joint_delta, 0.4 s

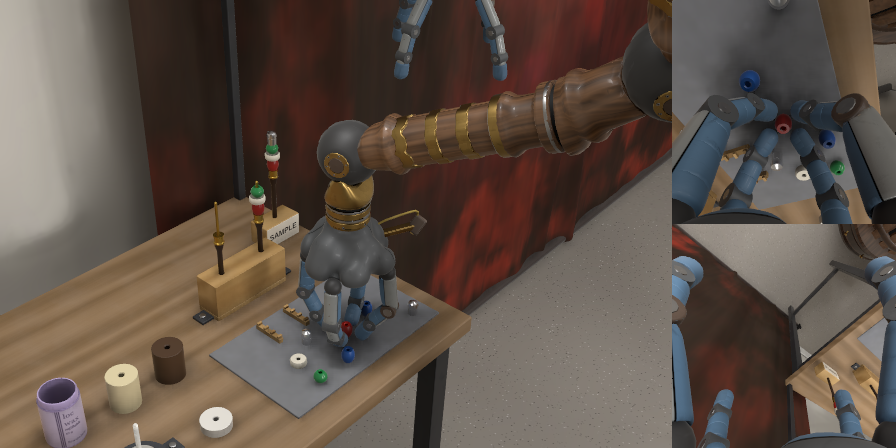R joints 16 18 -21 90 7 -107 -83, 659 -231 278, 0 0 -100, 0 100 0, 195, tips 0 -110 179, 109 0 179, 0 109 179, -109 0 179. L joints -86 29 116 78 -28 -67 5, 485 163 20, 0 0 -100, -89 -45 0, 27, tips 0 23 179, 23 0 179, 0 -24 179, -24 0 179. Torso joints 743. Camera -237 864 852, 61 -57 -55, -68 -73 0

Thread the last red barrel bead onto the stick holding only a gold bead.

L500500500500500500500485t500491499i492500499m500509499r509500499
